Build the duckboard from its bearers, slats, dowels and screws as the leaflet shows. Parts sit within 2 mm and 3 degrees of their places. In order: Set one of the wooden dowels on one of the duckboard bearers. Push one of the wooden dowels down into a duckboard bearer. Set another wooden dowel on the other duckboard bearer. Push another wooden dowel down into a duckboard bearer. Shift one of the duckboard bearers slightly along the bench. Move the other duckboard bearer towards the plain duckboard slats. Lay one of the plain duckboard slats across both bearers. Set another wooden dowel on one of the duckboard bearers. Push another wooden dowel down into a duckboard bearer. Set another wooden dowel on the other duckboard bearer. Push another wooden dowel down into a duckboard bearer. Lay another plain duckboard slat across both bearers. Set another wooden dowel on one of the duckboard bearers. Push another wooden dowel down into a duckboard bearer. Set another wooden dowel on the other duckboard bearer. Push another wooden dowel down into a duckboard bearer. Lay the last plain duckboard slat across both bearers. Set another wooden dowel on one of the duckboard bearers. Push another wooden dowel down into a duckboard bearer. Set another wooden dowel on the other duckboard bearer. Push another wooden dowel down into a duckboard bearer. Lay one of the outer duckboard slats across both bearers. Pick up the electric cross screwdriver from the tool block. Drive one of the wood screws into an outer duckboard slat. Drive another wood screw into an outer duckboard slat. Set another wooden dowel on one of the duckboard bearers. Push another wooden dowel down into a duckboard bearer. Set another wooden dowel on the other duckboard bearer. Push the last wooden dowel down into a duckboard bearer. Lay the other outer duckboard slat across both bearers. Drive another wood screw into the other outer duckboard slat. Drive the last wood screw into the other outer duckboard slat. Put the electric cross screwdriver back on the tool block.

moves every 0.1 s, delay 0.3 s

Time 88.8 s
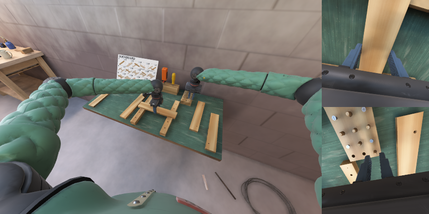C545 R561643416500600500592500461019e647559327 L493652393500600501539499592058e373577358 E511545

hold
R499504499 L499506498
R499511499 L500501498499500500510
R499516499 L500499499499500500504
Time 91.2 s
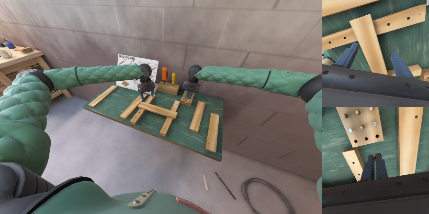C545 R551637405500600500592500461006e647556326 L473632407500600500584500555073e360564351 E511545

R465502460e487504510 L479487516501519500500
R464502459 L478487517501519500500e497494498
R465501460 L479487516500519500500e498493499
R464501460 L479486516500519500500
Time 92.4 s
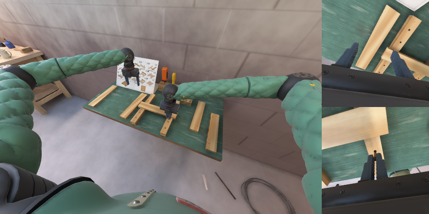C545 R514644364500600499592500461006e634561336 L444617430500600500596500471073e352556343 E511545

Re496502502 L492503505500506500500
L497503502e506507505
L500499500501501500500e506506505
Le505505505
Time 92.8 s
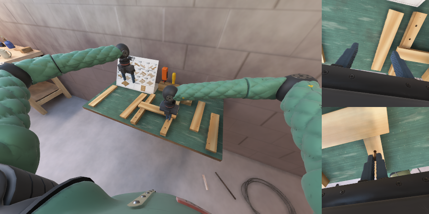C545 R514644364500600499592500461006e634561336 L439615434500600500590500457073e350553342 E511545

hold
hold
hold
hold
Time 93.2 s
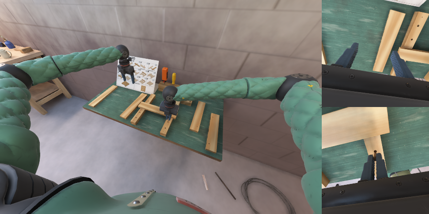C545 R514643364500600500592500461006e634561336 L439614434500600501590500456073e350553342 E511545

L501500498
R501500499
hold
hold
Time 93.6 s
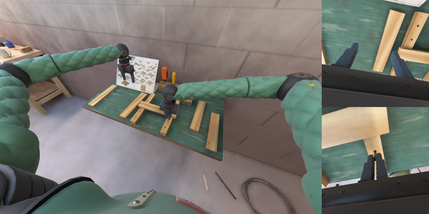C545 R514643364500600500592500461006e634561336 L439615434500600501590500456073e350553342 E511545

hold
R500503498
R499507498
R499510499
R500510500
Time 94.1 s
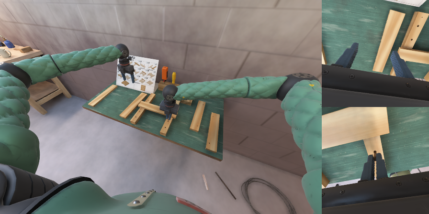C545 R514644364500600500592500461006e634561336 L439615434500600501590500456073e350553342 E511545

R501509499
R501507499
R501507499
hold
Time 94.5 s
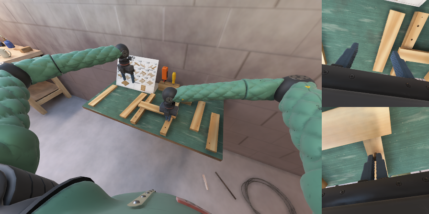C545 R514648364500600499592499461006e633564336 L439615434500600501590500456073e350553342 E511545

hold
hold
R500501499
R500499498501500500510
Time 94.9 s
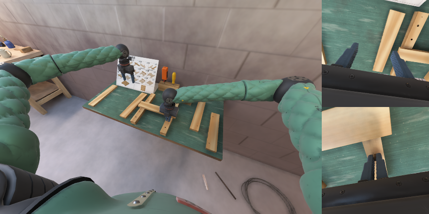C545 R514649365500600500592500461006e633564336 L439615435500600501590500456073e351554343 E511545

R500498498501500500509
hold
hold
R501497499
R501494499
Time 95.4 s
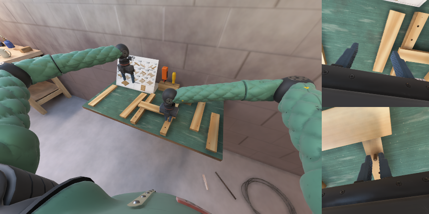C545 R514648364500600500592500461015e633564336 L439615434500600501590500456073e350553342 E511545

R501491499
R501489499
R501489499
hold
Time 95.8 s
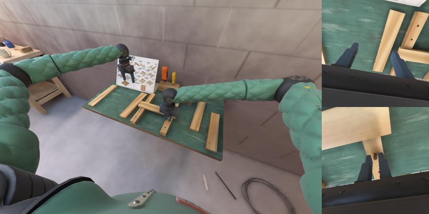C545 R514646364500600500592500461015e633563336 L439615434500600501590500456073e350553342 E511545

hold
hold
R501498499500500501485
hold
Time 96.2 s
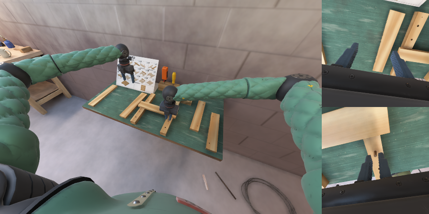C545 R514644364500600500592500461015e634562336 L439615434500600501590500456073e350553342 E511545

R501499499500500500500
hold
R500502499
R500508499
R501513498
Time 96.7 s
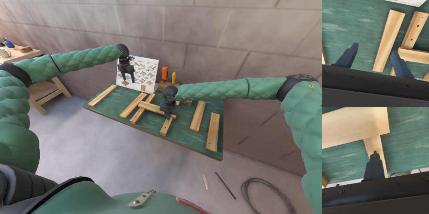C545 R514644364500600500592500461000e634562336 L439615434500600501590500456073e350553342 E511545

R502514498
R502518498
R503519497
R503519497
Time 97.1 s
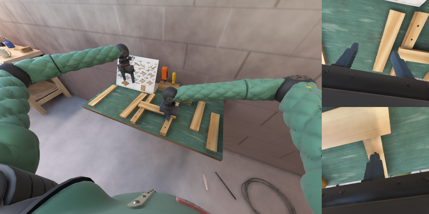C545 R514647364500600501592500461000e634564336 L439615434500600501590500456073e350554343 E511545

R503521497
R503520497
R503519497 L501498499
hold
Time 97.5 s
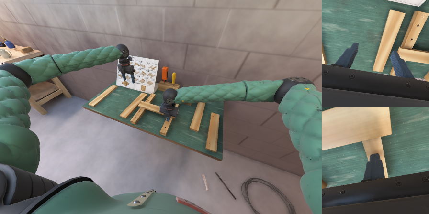C545 R514649365499600501592501461000e634565336 L439615435500600501590500456073e351554344 E511545

hold
R502507498
R501498498
R501494499
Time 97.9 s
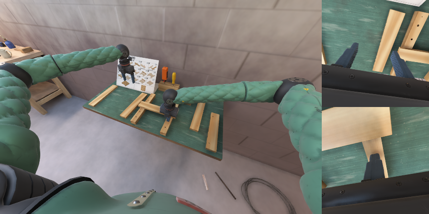C545 R514649366499600501592501461000e634566337 L439615435500600501590500456073e351554344 E511545

R501491499500500500519
R504484503e500490501
R510479510
R520482525
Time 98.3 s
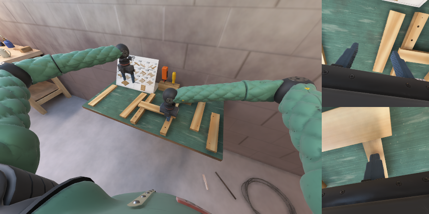C545 R514647364500600500592500461006e634564335 L439615434500600501590500456073e350553342 E511545

R529491538
R533496544
R534496546
R535496546
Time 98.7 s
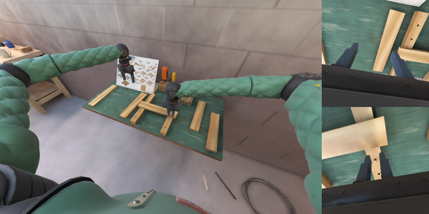C545 R523641377500600500592500461019e638559333 L439615434500600501590500456073e350553342 E511545

R535496545
R534496544e499497501
R534495545e496499503
R534495545e494503504
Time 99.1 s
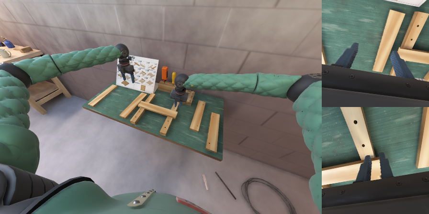C545 R535641394500600500592500461019e642558330 L439615434500600501590500456073e350553342 E511545

R534497544e494504504
R531497541
R527497535
R518500524
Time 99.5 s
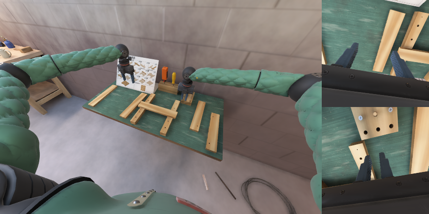C545 R551639416499600500592500461019e642557330 L439615434500600501590500456073e350553342 E511545

R509507511
R503506503
hold
hold
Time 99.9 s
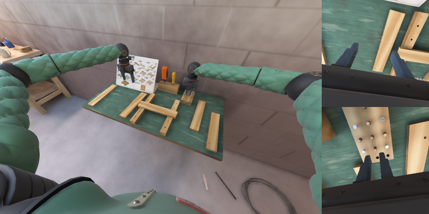C545 R557640425500600500592500461019e640558331 L438614434500600501590500456073e350553342 E511545

hold
hold
hold
R501498499
hold
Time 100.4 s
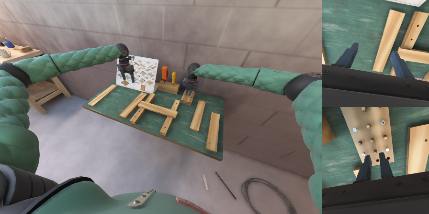C545 R557640425500600500592500461019e640558331 L438614434500600501590500456073e350553342 E511545

hold
R500498499
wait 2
R501507499
R501515500
R501519499
R500517499
R501510498
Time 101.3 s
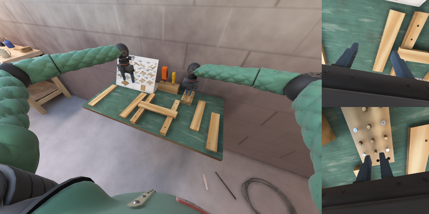C545 R557642425500600500592500461019e640560332 L438614434500600501590500456073e350553342 E511545

hold
hold
hold
R500499499500500500481
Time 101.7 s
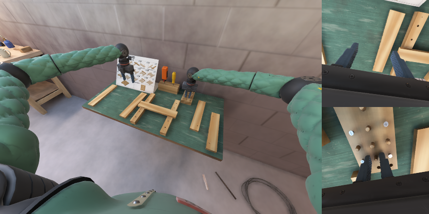C545 R557648425500600500592500461019e639562332 L438614434500600501590500456073e350553342 E511545

hold
hold
hold
R501498499
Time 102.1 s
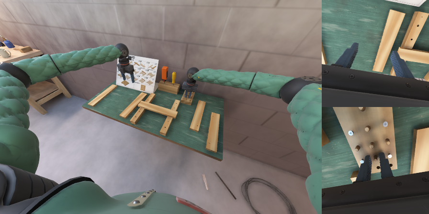C545 R557649425500600500592500461017e639562332 L438614434500600501590500456073e350553342 E511545

hold
R501495499
R501489499
R501482499
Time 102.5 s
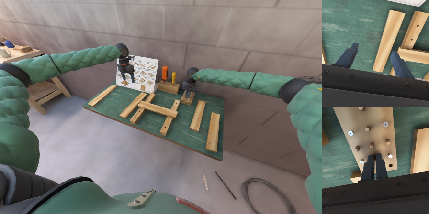C545 R557648425500600500592500461006e639562332 L438614434500600501590500456073e350553342 E511545

R500475498
R494473496
R483474492
R469481486
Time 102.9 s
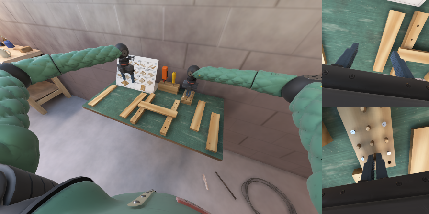C545 R557642425500600500592500461006e640559331 L438614434500600501590500456073e350553342 E511545

R456491481e477499515
R449499478e472502518
R446501477
R447502476
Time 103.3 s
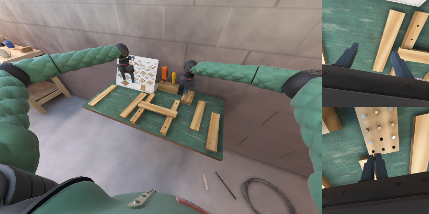C545 R545635420500600500592500461006e636556334 L438615434500600501590500456073e350553342 E511545

R446499477
R446500476
R446501477
R445501477
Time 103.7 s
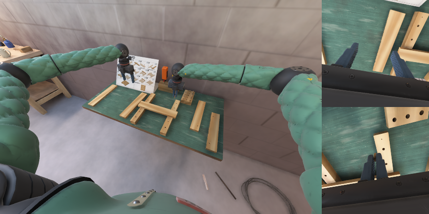C545 R520636410500600500592500461006e626556340 L439615434500600501590500456073e350553342 E511545

R446501477
R447500477e457506516
R447500477e456505515
R446500477
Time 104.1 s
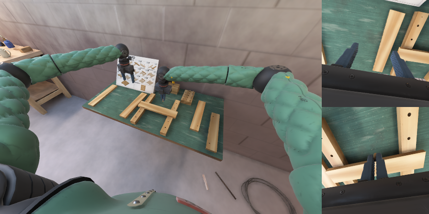C545 R500637402500600500592500461006e612558347 L439615434500600501590500456073e350553342 E511545

R446501476
R449501478
R452505479
R464508484
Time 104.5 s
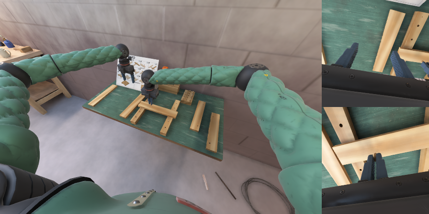C545 R474638391500600500592500461006e595559352 L439615434500600501590500456073e351553342 E511545

R481511491
R494509496
hold
hold
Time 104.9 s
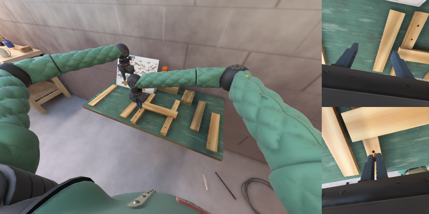C545 R462643386500600500592500461006e583562355 L440615434500600501590500456073e351553342 E511545

hold
hold
R500504500
R500509500
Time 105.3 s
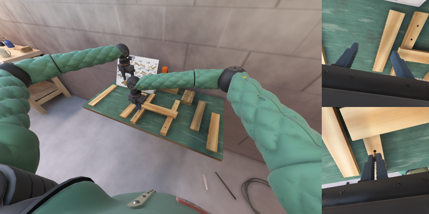C545 R461643386500600500592500461006e582563355 L439615434500600501590500456073e351553342 E511545

R500511499
R501510499
R501509499
R501507499
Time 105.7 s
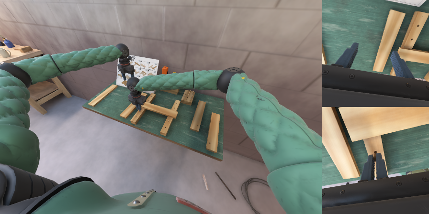C545 R461647386500600500592500461006e581565355 L439615434500600501590500456073e351553342 E511545

R500506499
hold
hold
R500501499
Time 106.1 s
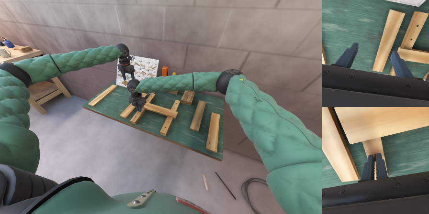C545 R461649387500600500592500461006e581566355 L439615434500600501590500456073e351553342 E511545

R500499499501500500510
R500499499501500500509
hold
hold
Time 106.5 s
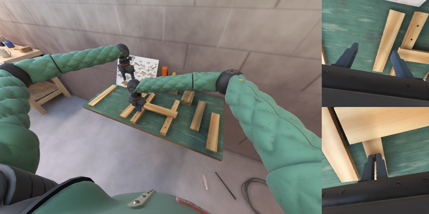C545 R461649387500600500592500461016e581566355 L439615434500600501590500456073e351553342 E511545

R501496498
R501493499
R501490499
R501489499
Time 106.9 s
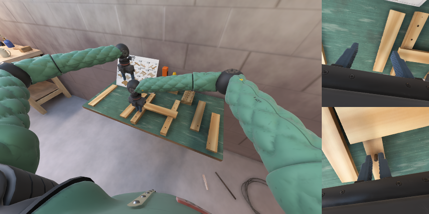C545 R461648386500600501592500461015e581566355 L439615434500600501590500456073e351553342 E511545

R501489499
R501492499
hold
hold
